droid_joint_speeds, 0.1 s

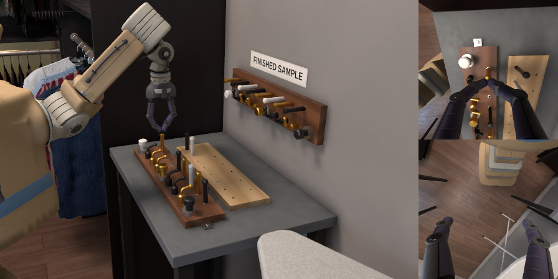R joints 161 5 -118 89 -77 68 75, 324 -123 1105, 0 0 -100, 0 100 0, 126, tips 0 -74 146, 0 74 147. L joints 147 28 63 110 67 41 -7, 49 617 968, 0 -1 -100, 49 87 0, 0, tips 0 6 147, 0 -8 147. Torso joints 380. Base. Camera 919 -323 1423, -55 75 -36, 81 59 1

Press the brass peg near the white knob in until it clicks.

[0.00, 0.00, 0.00, 0.00, 0.00, 0.00, 0.00, 0.00, 0.000, 0.000, 0.000, 0.000, 0.000, 0.000, -0.03, 0.03, 0.04, 0.02, -0.02, -0.05, -0.02, 1.00, 0.000, -0.036, -0.018, 0.000, 0.041, -0.027, 0.000, 0.000, 0.000, 0.00]
